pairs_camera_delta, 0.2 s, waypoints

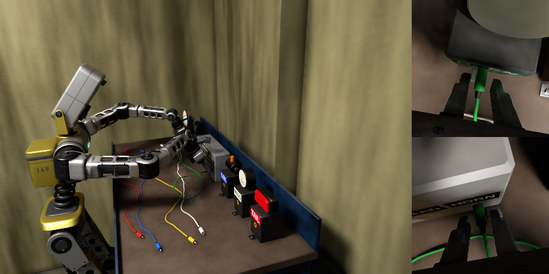R 8 156 1489, 52 75 41, 29 30 -91, 28. L -104 38 1849, 44 80 41, 30 30 -91, 28. Base. Camera 699, -4 -94 -33

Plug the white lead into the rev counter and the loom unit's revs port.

R: position x=-27 y=-20 z=-42 rotation rx=+0.2 ry=+7.8 rz=+3.4 | L: position x=-21 y=-20 z=-8 rotation rx=-0.5 ry=-10.3 rz=-3.7 | base forward=+0 left=+0 turn_left=+0.0
